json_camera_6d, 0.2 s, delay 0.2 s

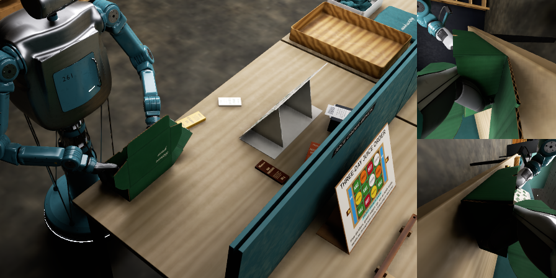R -357 194 1859, 45 88 17, 69 -46 55, 5, tips 13 36 123, 20 55 124, 4 57 124. L -201 71 1998, 56 79 26, 59 -59 55, 0, tips 14 -38 123, 20 -50 124, 5 -50 123. Base. Camera 2300, 4 -70 -71
{"right": {"position": [-0.357, 0.194, 1.859], "rotation": [-0.564, 0.132, 0.815, 0.692, -0.462, 0.554], "gripper": 0.005, "thumb": [0.013, 0.036, 0.123], "index": [0.020, 0.055, 0.124], "middle": [0.004, 0.057, 0.124]}, "left": {"position": [-0.201, 0.071, 1.998], "rotation": [-0.589, 0.155, 0.793, 0.587, -0.592, 0.552], "gripper": 0.000, "thumb": [0.014, -0.038, 0.123], "index": [0.020, -0.050, 0.124], "middle": [0.005, -0.050, 0.123]}, "base": [0.000, 0.000, 0.000]}

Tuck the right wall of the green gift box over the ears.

{"right": {"position": [-0.357, 0.205, 1.868], "rotation": [-0.562, 0.147, 0.814, 0.691, -0.459, 0.559], "gripper": 0.000, "thumb": [0.015, 0.042, 0.122], "index": [0.020, 0.054, 0.123], "middle": [0.004, 0.058, 0.125]}, "left": {"position": [-0.201, 0.077, 2.008], "rotation": [-0.582, 0.162, 0.796, 0.588, -0.593, 0.551], "gripper": 0.000, "thumb": [0.021, -0.073, 0.104], "index": [0.019, -0.029, 0.112], "middle": [0.005, -0.038, 0.117]}, "base": [0.000, 0.000, 0.000]}
